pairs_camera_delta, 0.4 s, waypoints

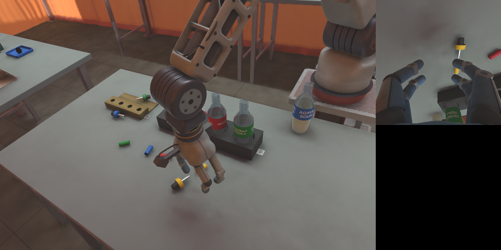R 32 118 619, 20 70 69, -59 -48 65, 57, tips 19 -37 147, 18 36 147, -18 36 147, -18 -36 147. Base. Camera 582, -13 -74 -66

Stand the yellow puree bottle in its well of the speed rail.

position x=+92 y=-32 z=-38 rotation rx=+0.7 ry=+0.7 rz=-0.9 grip=+5 thumb thumb_x=+0 thumb_y=-2 thumb_z=+0 index index_x=+0 index_y=+3 index_z=+0 middle middle_x=+0 middle_y=+3 middle_z=+0 ring ring_x=+0 ring_y=-3 ring_z=+0 | base forward=+0 left=+0 turn_left=+0.0
